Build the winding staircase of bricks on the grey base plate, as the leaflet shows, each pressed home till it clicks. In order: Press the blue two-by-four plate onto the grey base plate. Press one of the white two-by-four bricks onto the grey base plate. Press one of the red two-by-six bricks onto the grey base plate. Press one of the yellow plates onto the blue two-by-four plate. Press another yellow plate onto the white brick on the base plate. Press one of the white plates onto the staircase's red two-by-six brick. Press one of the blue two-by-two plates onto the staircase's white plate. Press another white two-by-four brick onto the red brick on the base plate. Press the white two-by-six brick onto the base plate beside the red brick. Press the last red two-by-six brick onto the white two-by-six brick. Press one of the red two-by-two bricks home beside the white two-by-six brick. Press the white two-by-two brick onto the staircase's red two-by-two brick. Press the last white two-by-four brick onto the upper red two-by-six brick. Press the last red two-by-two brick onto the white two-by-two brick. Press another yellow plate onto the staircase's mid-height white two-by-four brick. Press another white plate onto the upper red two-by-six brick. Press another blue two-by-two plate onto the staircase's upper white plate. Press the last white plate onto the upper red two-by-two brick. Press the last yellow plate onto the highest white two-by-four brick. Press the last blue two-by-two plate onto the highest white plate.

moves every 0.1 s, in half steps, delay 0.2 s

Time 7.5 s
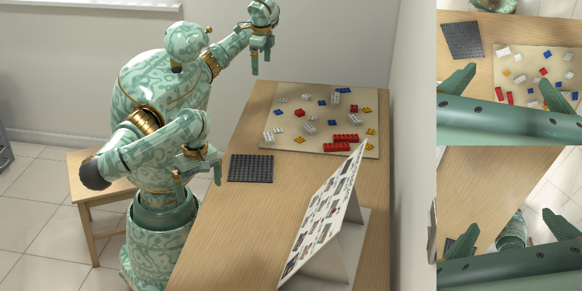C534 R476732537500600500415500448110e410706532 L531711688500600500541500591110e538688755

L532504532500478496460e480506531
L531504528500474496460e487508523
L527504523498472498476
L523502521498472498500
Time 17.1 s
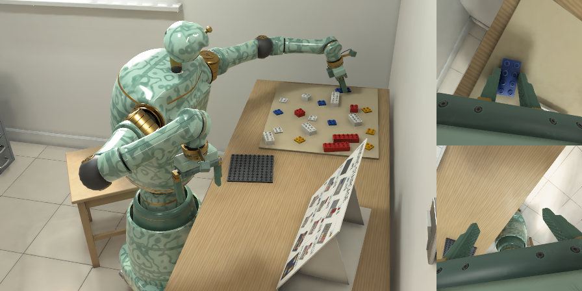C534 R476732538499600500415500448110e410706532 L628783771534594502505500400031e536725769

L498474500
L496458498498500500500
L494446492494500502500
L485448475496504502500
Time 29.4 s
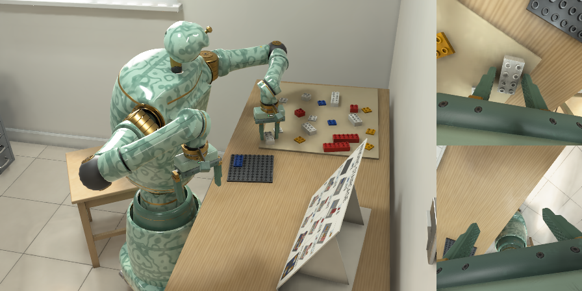C534 R476732538500600500415500448110e410706532 L536782679500600500401500490046e549725751

L498500500500500500474
hold
hold
hold
L498492498
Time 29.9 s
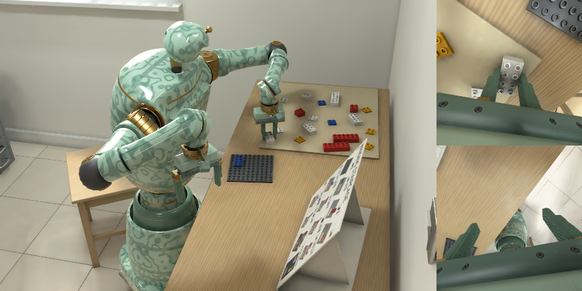C534 R476732538500600500415500448110e410706532 L536782678500600500401500490031e549725750

L494482492
L479476471500502500500
L461476444500506500500
L450482423498510500500
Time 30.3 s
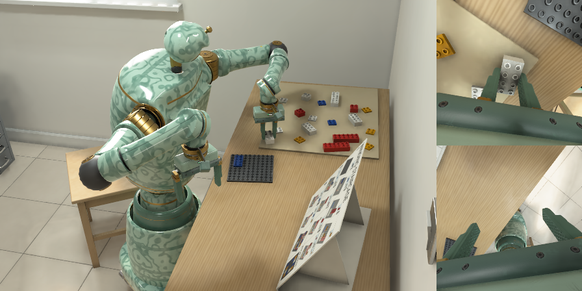C534 R476731538499600500415500448110e410706532 L533778674500600500400500491031e550724747

L442488415498512500500
L440494413498514502500
L440498413498514502500
L440500411498514500500
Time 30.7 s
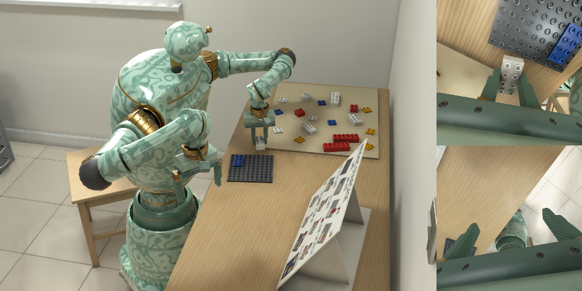C534 R476732538499600500415499448110e410706532 L521776656500600500400500500031e556724724

L440500411498514500500
L440500413498512502500
L444502417498510502500
L455506434498508500500
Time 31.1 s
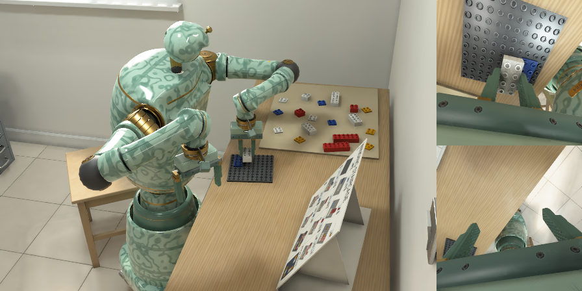C534 R476732538499600500415499448110e410706532 L510776640499600500400499509031e554724698

L472510459
L487510481
hold
hold
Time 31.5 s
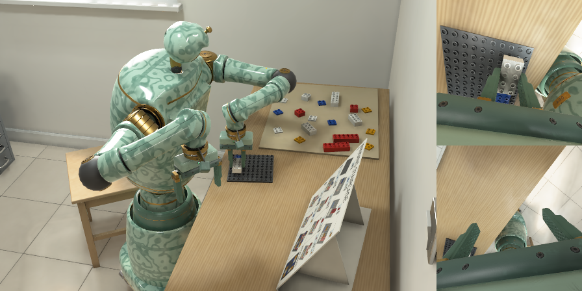C534 R476732538499600500415500448110e410706532 L503778630499600500401499512031e550725687

hold
L498504502
L498510502
L498514502
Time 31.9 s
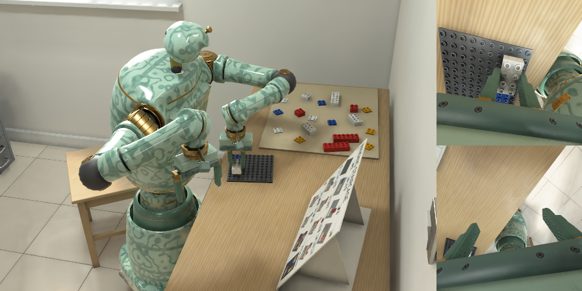C534 R476732538500600500415500448110e410706532 L503779630499600499401499512031e550725687

L500514500
L500512500
L500508502
L498512502
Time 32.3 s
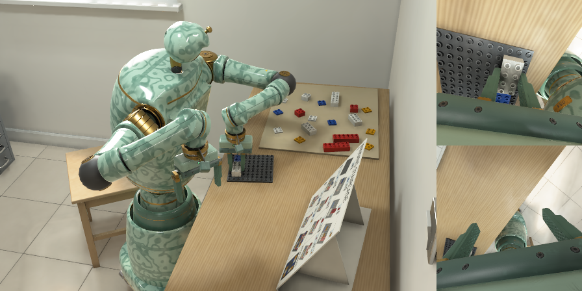C534 R476732538500600500415500448110e410706532 L503781630499600499401499512031e550727687

L498520502
L498524502
L498526502502500502500
L498524502
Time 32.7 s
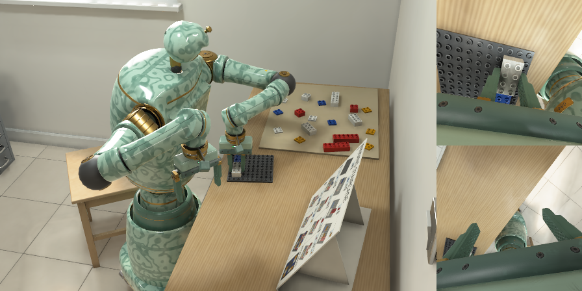C534 R476732538500600500415500448110e410706532 L503782630500600499401500512031e550728687

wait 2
L500516502
L500506502
L500498502500498500500
L500492502
